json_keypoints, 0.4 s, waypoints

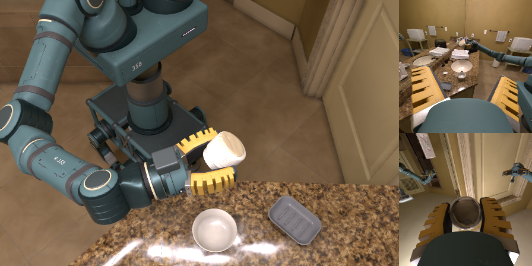R 654 -300 381, 46 88 12, -89 46 -1, 49. L 539 195 471, 18 -98 -7, -98 -18 -11, 87. Camera 834 -550 890, -39 42 -82, 72 70 2
{"right": {"points": [598.5, -405.3, 367.0, 684.4, -315.8, 381.2, 622.9, -283.6, 380.7]}, "left": {"points": [517.1, 312.2, 479.2, 487.0, 185.1, 465.1, 591.6, 204.0, 476.6]}}

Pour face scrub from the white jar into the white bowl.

{"right": {"points": [599.4, -403.8, 170.0, 681.2, -312.3, 184.5, 628.4, -284.5, 184.4]}, "left": {"points": [518.4, 312.7, 478.3, 488.2, 185.6, 464.3, 592.9, 204.6, 475.7]}}
